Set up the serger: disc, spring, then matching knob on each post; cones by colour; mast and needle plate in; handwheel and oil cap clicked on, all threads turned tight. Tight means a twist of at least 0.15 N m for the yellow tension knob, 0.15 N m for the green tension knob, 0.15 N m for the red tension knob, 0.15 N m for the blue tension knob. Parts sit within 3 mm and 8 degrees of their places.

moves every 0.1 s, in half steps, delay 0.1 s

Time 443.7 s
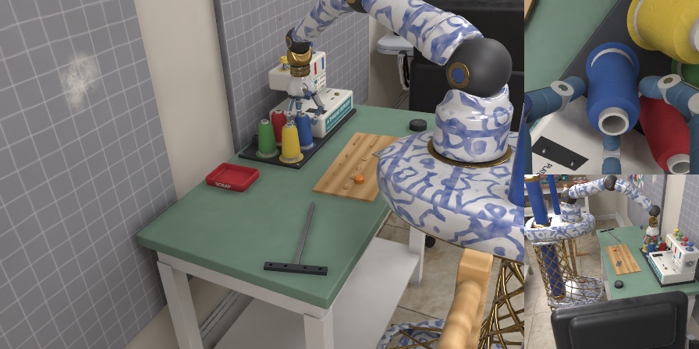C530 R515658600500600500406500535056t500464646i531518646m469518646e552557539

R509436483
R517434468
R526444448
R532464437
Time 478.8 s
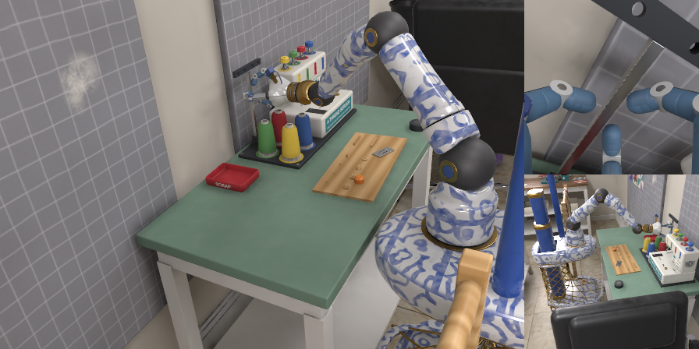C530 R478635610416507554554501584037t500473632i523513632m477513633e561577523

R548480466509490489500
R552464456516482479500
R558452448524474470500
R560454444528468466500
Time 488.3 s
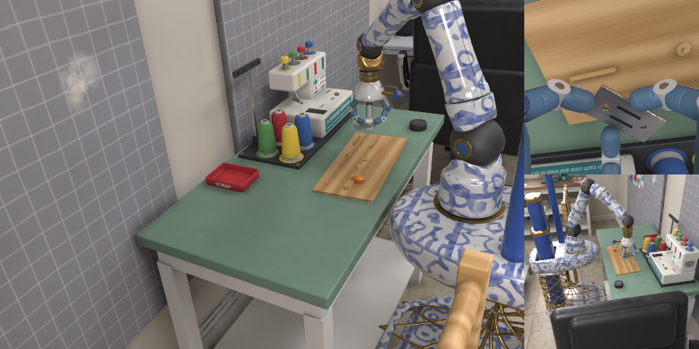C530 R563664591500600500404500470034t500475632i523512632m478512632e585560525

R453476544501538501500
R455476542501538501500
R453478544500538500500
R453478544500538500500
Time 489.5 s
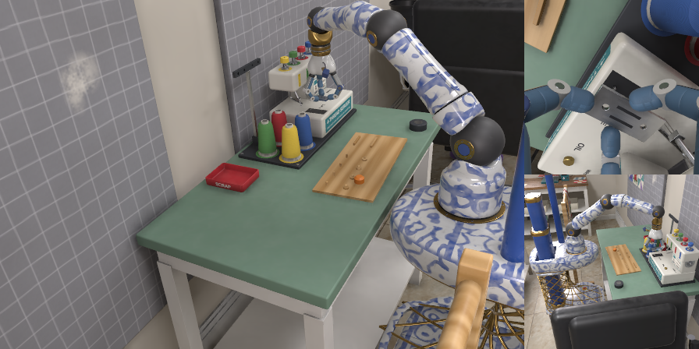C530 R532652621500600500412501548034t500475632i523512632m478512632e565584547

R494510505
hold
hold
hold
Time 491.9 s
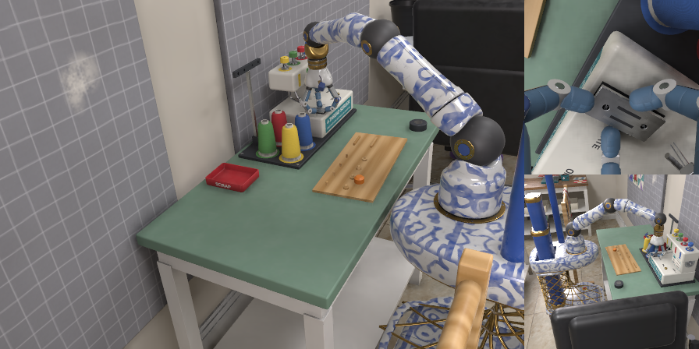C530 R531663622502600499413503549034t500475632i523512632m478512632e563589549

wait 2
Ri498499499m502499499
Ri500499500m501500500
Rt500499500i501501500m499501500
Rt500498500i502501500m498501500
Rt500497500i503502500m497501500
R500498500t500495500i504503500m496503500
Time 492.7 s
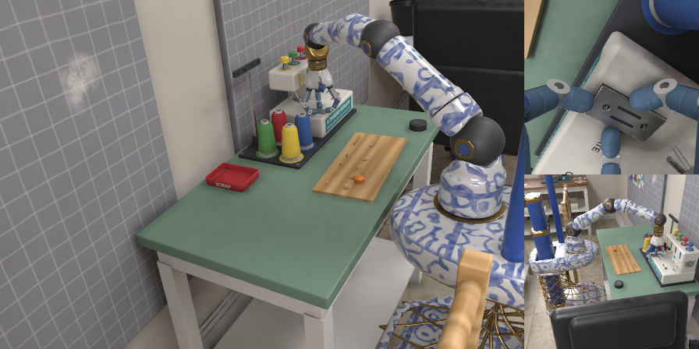C530 R531664622502600499413503549036t500474632i523512632m477512632e563589549

R500488500
R501476499
R508468500t500498500
R518466499t500499501
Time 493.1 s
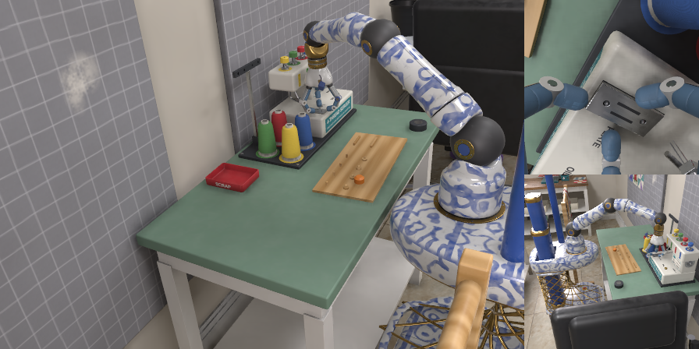C530 R531661621502600499413503549045t500470632i527515632m473515632e563588549

R533470500
R542478499
R540484501
R530488500
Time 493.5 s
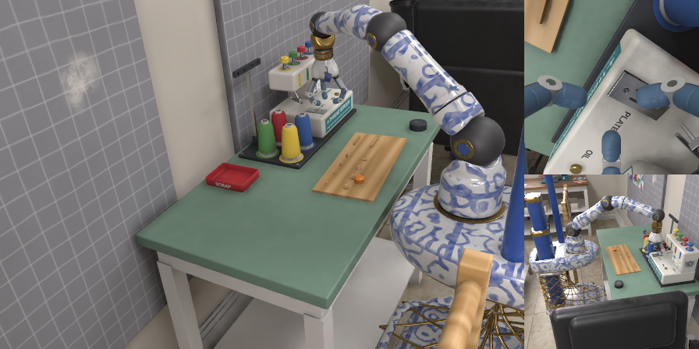C530 R537655621502600499413502549046t500469633i527515632m473515632e566584547

R516492499
hold
hold
hold
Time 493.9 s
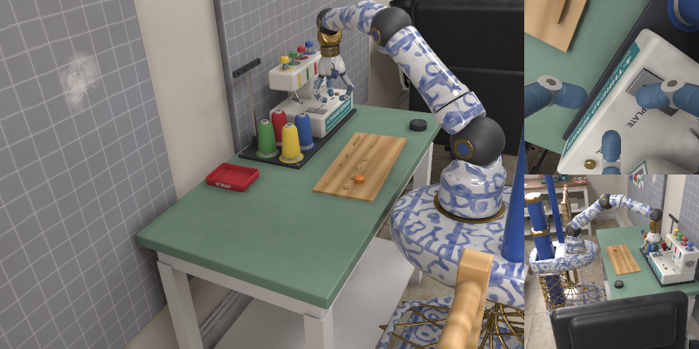C530 R541654621502600499413502549046t500469633i527515632m473515632e568582546

Rt500498502i502502502m498502502
Rt500488510i511507510m489507510
Rt500470515i527516515m473516515
Rt500458511i535520512m465520512
Rt500465504i531518504m469518504
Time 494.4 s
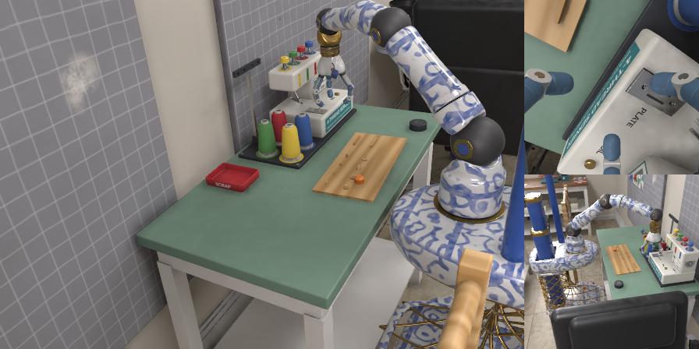C530 R541654621502600499413503549089t500447646i546526646m455526646e568582546

Rt500479499i519511499m481511499
Rt500491498
hold
hold
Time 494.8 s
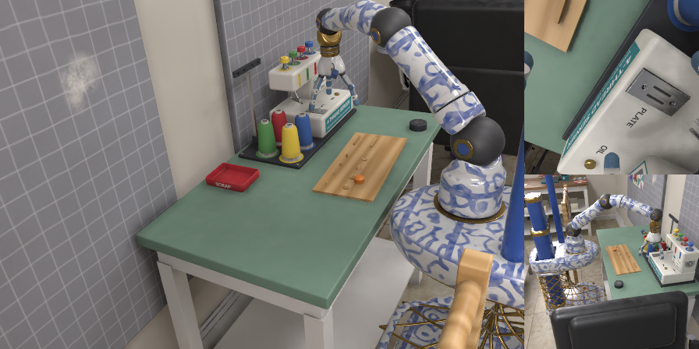C530 R541654621502600499413503549142t500418647i571541647m430541647e568582546

R508492500t500510500i495497500m505497500
R517484501500504500500t500514500i490494500m510494500
R541484500500512503500i490494500m510494500
R562494499501520504500t500507500i491495500m509495500e522472485
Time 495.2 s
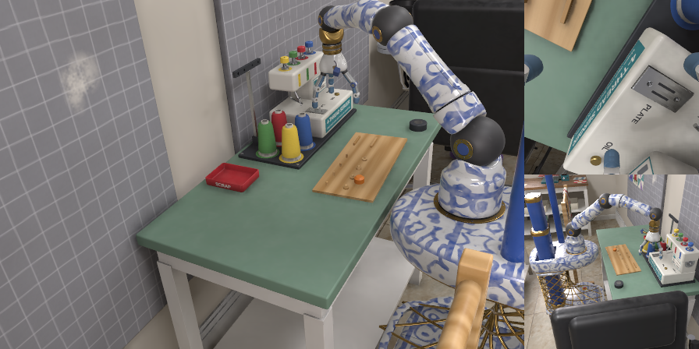C530 R544652621502600499414502550128t500429647i564537647m437536647e569581546

R578500498501528507500t500505500i490495500m509494500
R584506498501534507500t500505500i490495500m509494500
R585508500500536508500t500505500i490494500m509495500
R581510498500536508500t500506500i491494500m509495500
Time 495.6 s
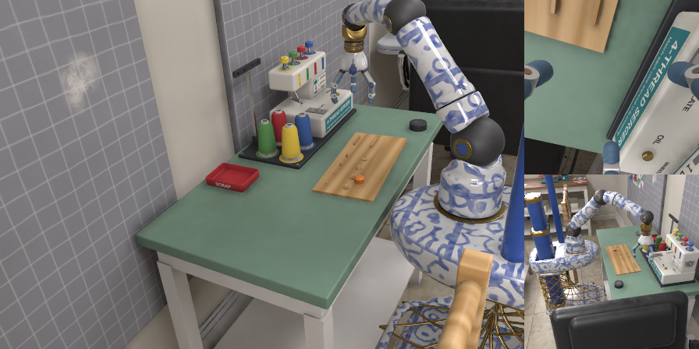C530 R560652621497600500426498568106t500437647i552530647m448530647e575574543

R575510498500536508500t500507500i490494500m510495500
R572510498501536507500t500508500i490494500m510494500
R569512498501536507500t500508500i491495500m509495500
R571512499500538508500t500508500i496498500m504497500
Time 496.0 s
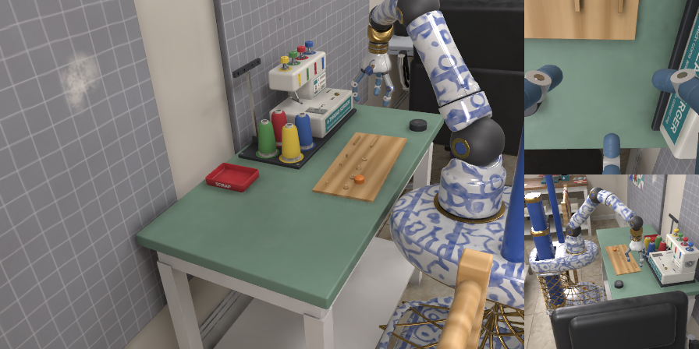C530 R575655621491600502447493584083t500445647i540523647m459523647e582570541

R572514498500538508500t500508500i497498500m503498500
R572516498500536508500t500505500i499499500
R575516498503536509500i494496499m506496499
R578518498503536509500t500502500i499500500m501500500
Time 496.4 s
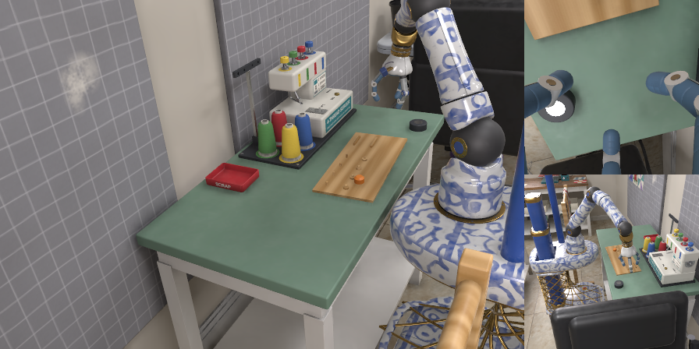C530 R590658620485599505472491595071t500454647i537521647m463521647e588568541

R581522498501536507500i499499500m501500500
R581528498500532506500t500504500i502501500m498501500
R569530498500524506500
R551528499501518504500i501501500m499501500
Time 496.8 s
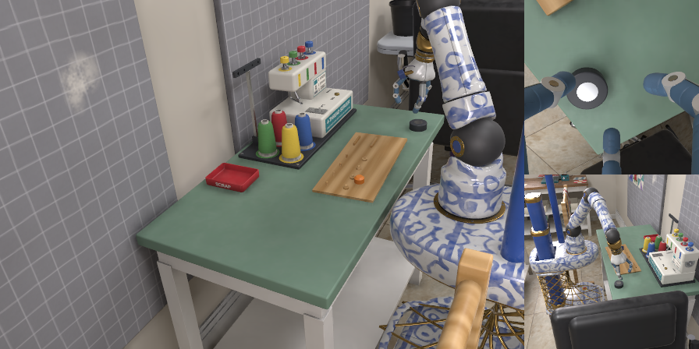C530 R606663620482598510496489599067t500457647i535520647m465520647e594568543

R528530498
R510528499500504500500
R501518501
hold
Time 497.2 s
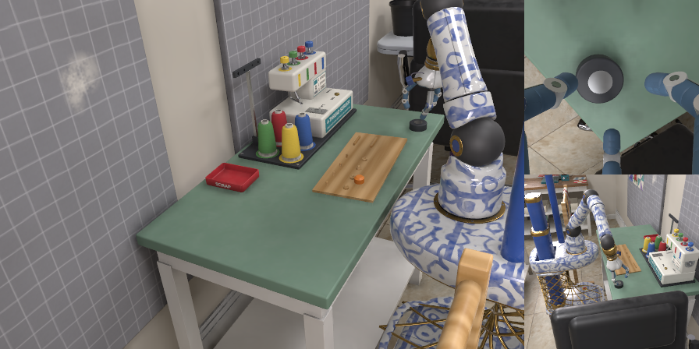C530 R612669620481597512503489599067t500458647i536521647m464521647e597570546

hold
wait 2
R497506494
R496516487
R496526487
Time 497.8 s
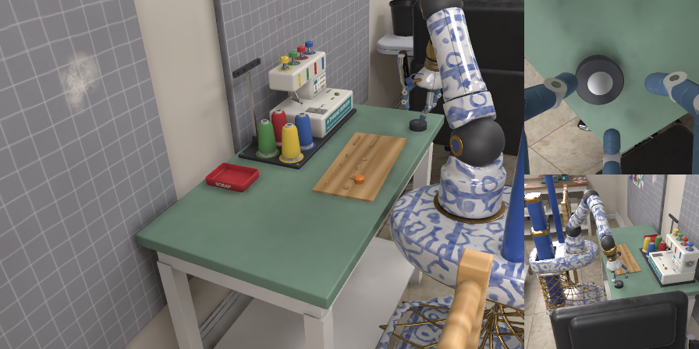C530 R611670620481597512503489599067t500458647i536521647m464521647e597570546

R496532493
R499536496
R500534497e492514515
R500526500e493512512
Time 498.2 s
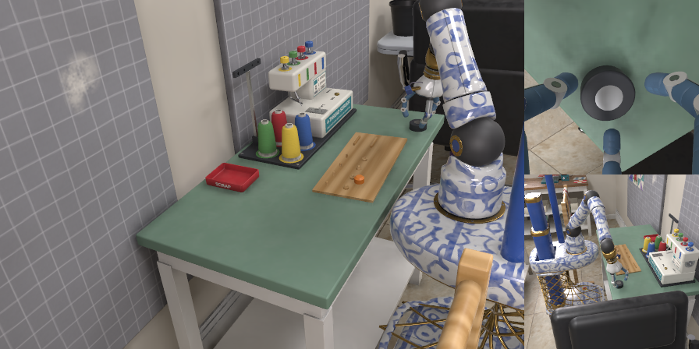C530 R611676618481597512503489599067t500458647i536521647m464521647e597571547

R500518500
hold
R500502500
hold
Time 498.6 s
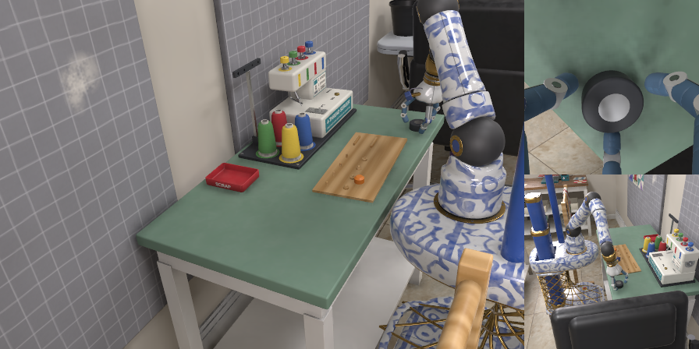C530 R611680618481597511503489599067t500459647i536521647m464521647e596573549

Rt500499500m499500500
R500502500t500503500i497499500m502498500
Rt500509500i493496500m507495500
Rt500512500i490494500m510494500
Rt500505500i496498500m504497500
Rt500514495i481489492m519489492
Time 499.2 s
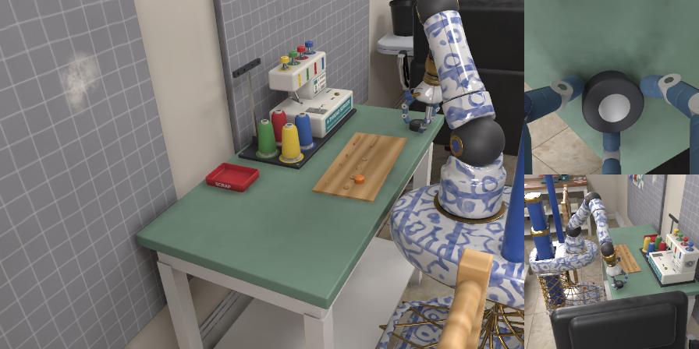C530 R611680618481597511503489599054t500466647i531518647m470517647e596573549

Rt500528486i464479478m536479478
Rt500538478i454474464m545474464
Ri456474466m544475466
Rt500536479i457474467
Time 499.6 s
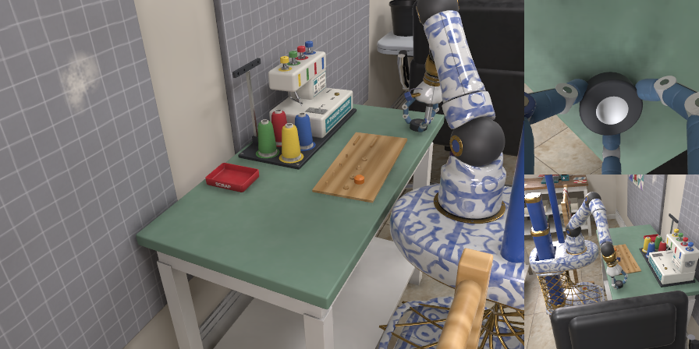C530 R611680618481597512503489599047t500469645i527517645m472516645e596573549

hold
Rt500535480i458473467
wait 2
R500482500
R499466501
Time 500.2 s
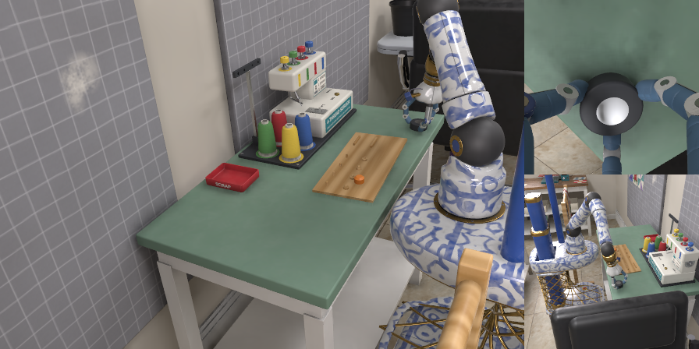C530 R611680618481597512503489599046t500470645i527517645m472516645e596573549

R488458511
R477460525
R460466543
R449472556
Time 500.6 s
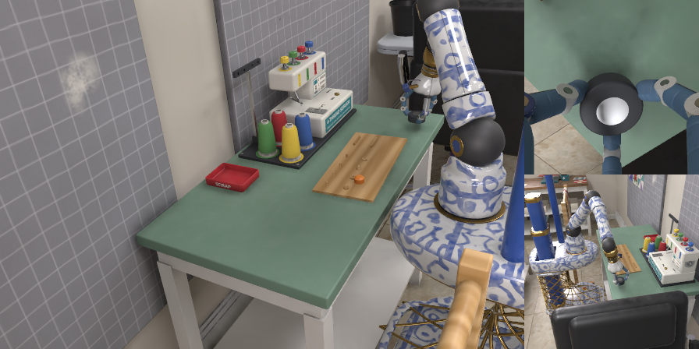C530 R608673620481597512503489599046t500470645i527517645m472516645e595571547

R441472563
R441470563
R444468558
R449468554
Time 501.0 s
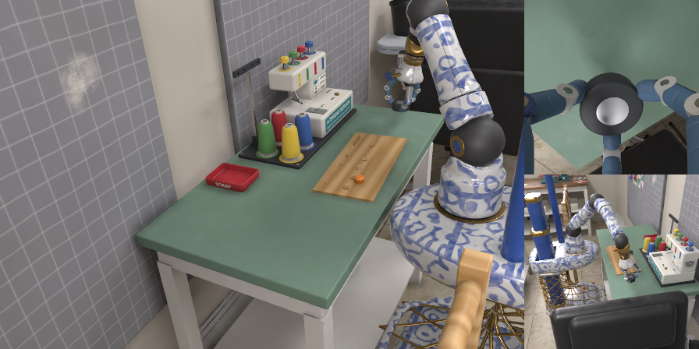C530 R597666633481598511503489599046t500470645i527517645m472516645e591577552

R460472543
R474478530
R487488515
hold
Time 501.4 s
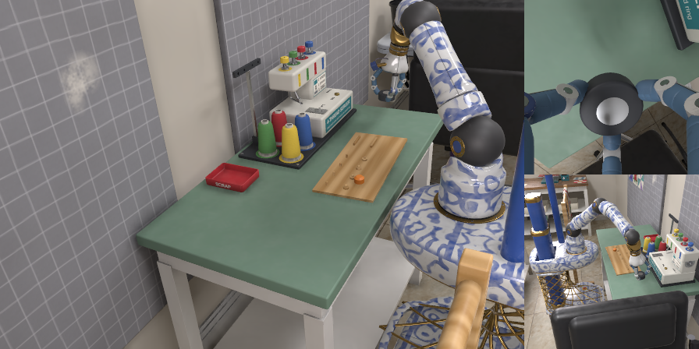C530 R588660642481598511503489599046t500470645i527517645m473516645e588582556

hold
hold
hold
R499498499
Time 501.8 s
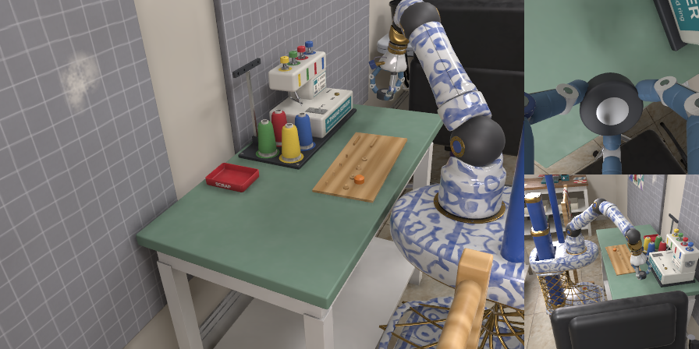C530 R588660642481598512503489599046t500470645i527517645m473516645e588582556

hold
B500499500
R500500497 B500498500
R499500496 B500497500
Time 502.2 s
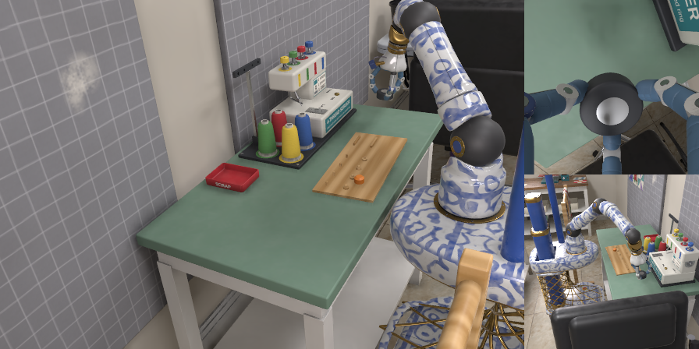C530 R588660642481598512503489599046t500470645i527517645m473516645e588582556

R497498494 B500497500
R496498493 B500497500
R496500493 B500496500
R496500493 B500496500
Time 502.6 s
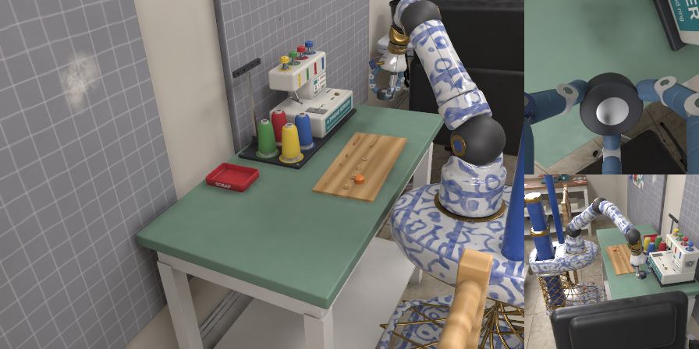C530 R588660642481597512503489599046t500470645i527517645m473516645e588581556

R496500493 B500495500
R493498490 B500495500
R493498490i458472467m543473465 B500494500
R493498490 B500494500
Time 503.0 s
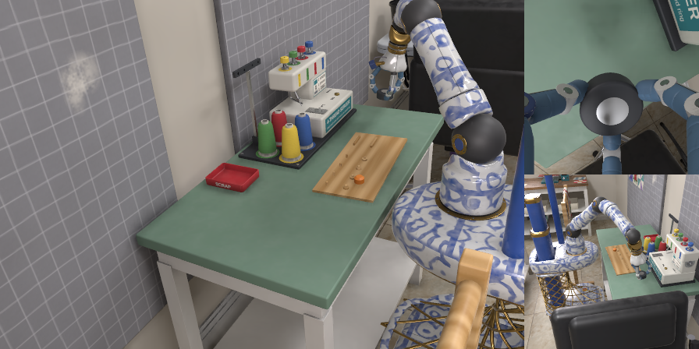C530 R588660642481597512503489599046t500470645i527517645m472516645e589580557

R495498489 B500493500
R493498487 B500493500
R492500486 B500493500
R491500487 B500492500
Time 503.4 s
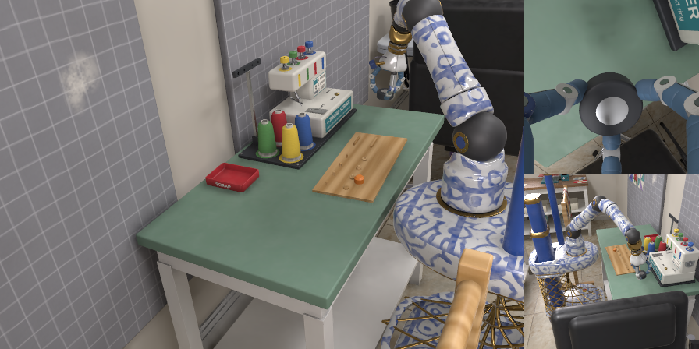C530 R588660642481597512503489599046t500469645i527516645m473516645e589578557

R491498487 B500491500
R492498486 B500491500
R492500483 B500491500
R489500483 B500491500
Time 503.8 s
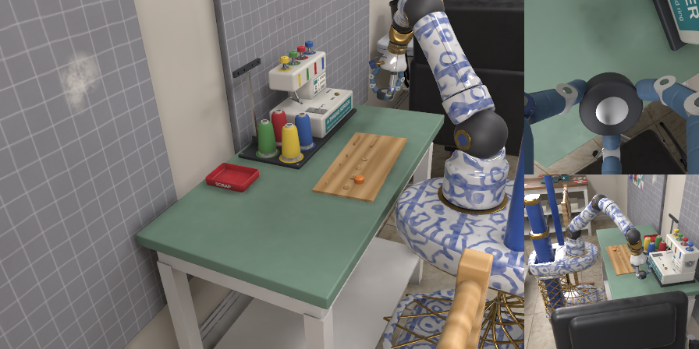C530 R588660642481597512503489599046t500469645i527516645m473516645e590576558

R489498483 B500490500
R488498481 B500489500
R489500480 B500489500
R488498481 B499488499
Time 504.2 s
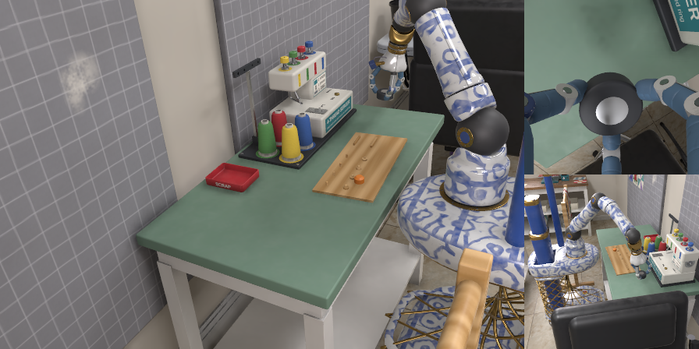C530 R588660642481597512503489599046t500469645i527516645m473516645e592573558

R489498480 B499488499
R489500480 B500488500
R485498478 B500488500
R484498477 B500487500
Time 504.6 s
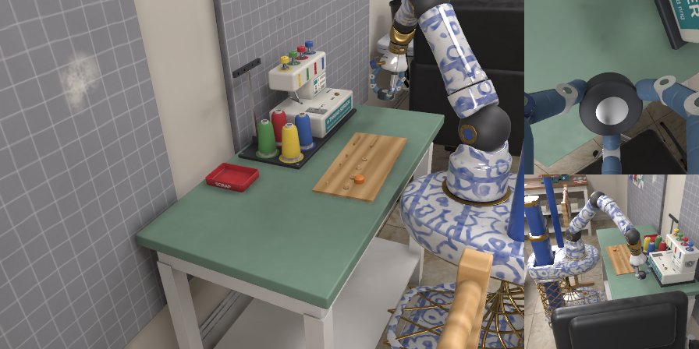C530 R588660642481597512503489599046t500469645i527516645m473516645e594571559

R488498478 B500486500
R487500477 B500486500
R485500475 B500486500
R485498475e491490481 B500486500
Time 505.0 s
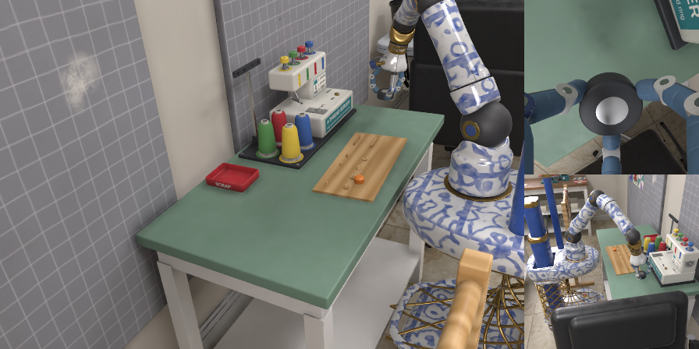C530 R589660642481597512503489599046t500469645i527516645m473516645e596568560

R485500475 B500485500
R482500475 B500485500
R484498474 B500485500
R482498473 B500485500
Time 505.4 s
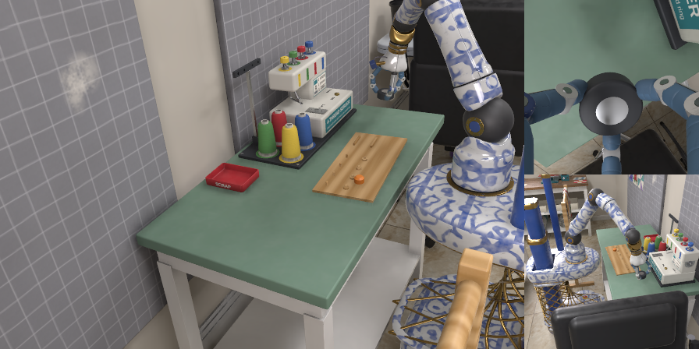C530 R588660642481597512503489599046t500469645i527516645m473516645e598566561

R485498473 B500484500
R484498474 B500484500
R482500473 B500484500
R481500471 B500484500
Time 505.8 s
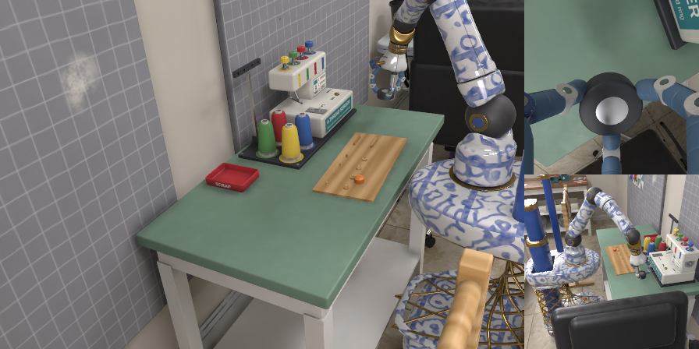C530 R588660642481597512503489599046t500469645i527516645m473516645e601563562

R483500470 B500483499
R483498470 B500483499
R482498473 B500482500
R481498471 B499482500
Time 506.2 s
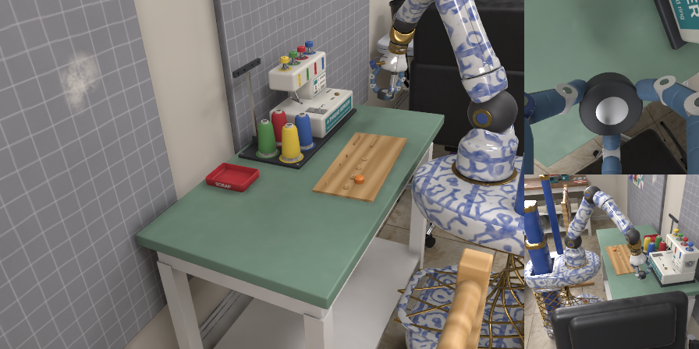C530 R588660642481597512503489599046t500469645i527516645m473516645e605561563

R483500470 B499482500
R481498468 B500483500
R480500470 B500483500
R480500470 B500482500
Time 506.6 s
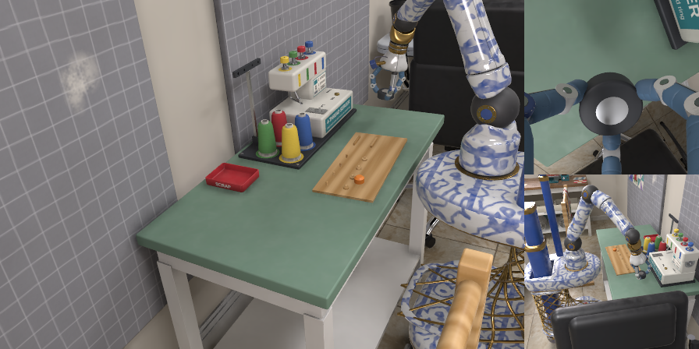C530 R588660642481597512503488599046t500469645i527516645m473516645e610559565

R483498470 B500482500
R483498470 B500482500
R481500468 B500482500
R481500468 B500481500
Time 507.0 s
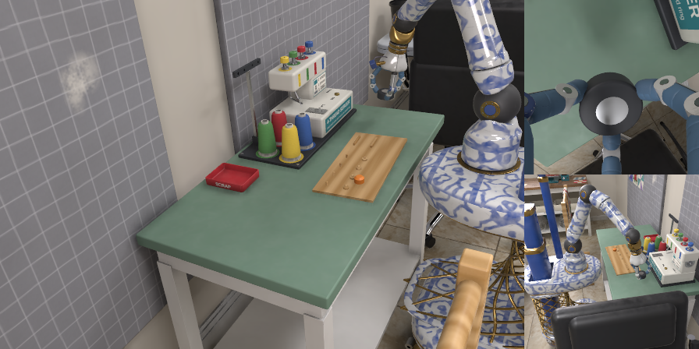C530 R588660642481598512503488599046t500469645i527516645m473516645e615557567

R480500470 B500481500
R478498468 B500481499
R481498468499500501500 B500482499
R481498468 B500482500
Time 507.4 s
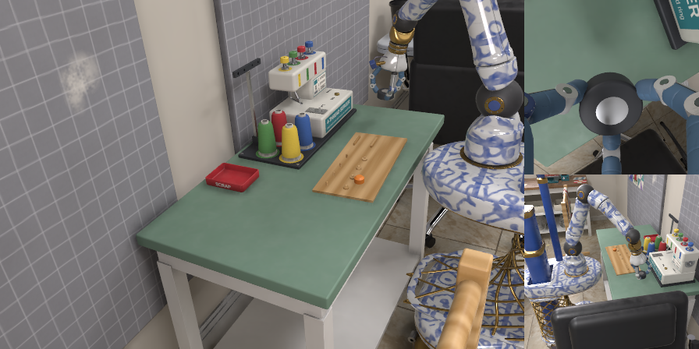C530 R589660642481597512503489599046t500469645i527516645m473516645e622555570

R481498468 B500482500
R480500467 B500481500
R480500470 B500481500
R481500468 B499481500
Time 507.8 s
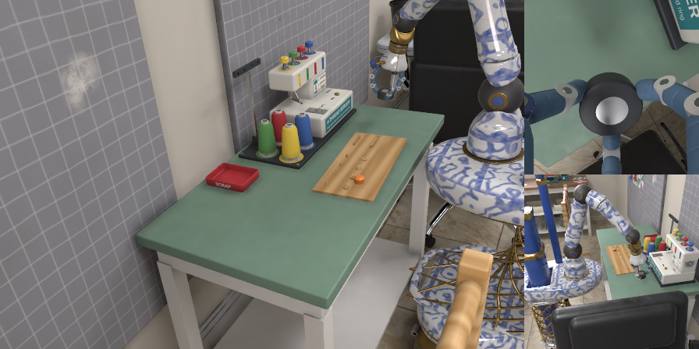C530 R588660642481597511503489599046t500469645i527516645m473516645e626554572

R481498468i459472467m543473466 B499482500
R481498468 B500482500
R480500470 B500482500
R480500470 B500482500
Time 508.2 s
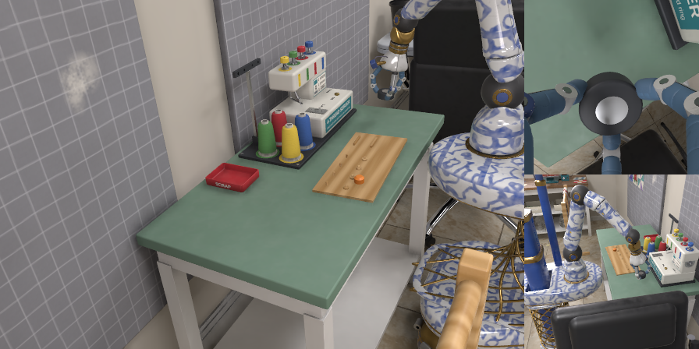C530 R589660642481598511503489599046t500469645i528515645m473516645e632553576

R481498468 B500482500
R481500468 B500482500
R481500471 B500482499
R483498470 B500482499
